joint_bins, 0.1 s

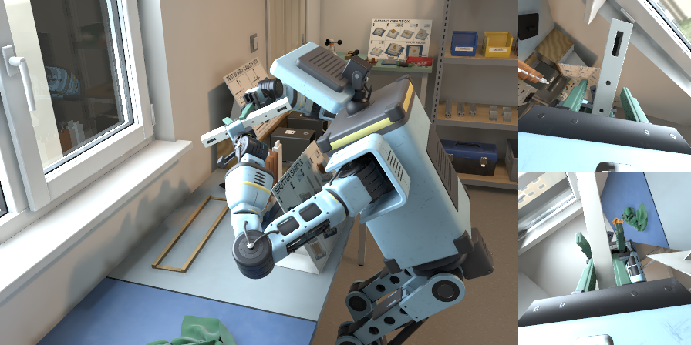R joints 112 35 -59 112 108 -42 94, 471 37 408, 7 96 -25, -32 -22 -92, 28. L joints 86 45 -40 133 48 -42 -35, 510 64 388, 62 -79 -3, 33 22 92, 60. Torso joints 361. Base. Camera -80 1416 914, 32 -85 -42, -94 -34 -3

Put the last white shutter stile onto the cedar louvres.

128 128 128 128 128 128 128 36 128 129 128 129 128 128 128 139 128 128 128 128
